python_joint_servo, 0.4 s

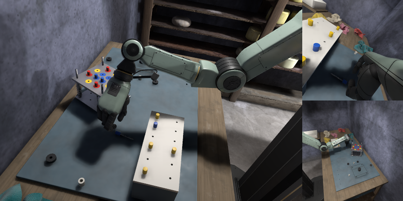R joints -7 34 70 34 -88 -63, 688 201 947, 0 0 -100, 26 96 0, 10, tips 22 35 128, 24 77 131, 8 52 90, -13 48 80. Torso joints 732. Base. Camera 547 664 1493, 5 -75 -66, -98 -17 12
arm.servo_j([-0.130, 0.595, 1.218, 0.589, -1.539, -1.107])
arm.gripper.move(0.010)
arm.move_thumb(0.022, 0.035, 0.128)
arm.move_index(0.024, 0.077, 0.131)
arm.move_middle(0.008, 0.052, 0.090)
arm.move_ring(-0.013, 0.048, 0.080)
torso.move(0.732)
base.move(0.000, 0.000, 0.000)

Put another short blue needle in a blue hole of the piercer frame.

arm.servo_j([-0.128, 0.602, 1.146, 0.598, -1.502, -1.168])
arm.gripper.move(0.012)
arm.move_index(0.023, 0.078, 0.131)
arm.move_middle(0.008, 0.053, 0.089)
arm.move_ring(-0.013, 0.049, 0.080)
